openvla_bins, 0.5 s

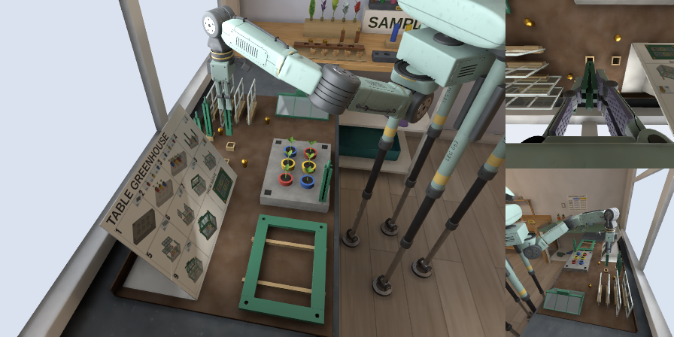R -84 -215 1014, 2 72 69, -19 68 -70, 19. Base. Camera 750, -2 -72 -69

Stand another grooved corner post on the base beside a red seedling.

150 109 118 128 128 128 1 128 128 128
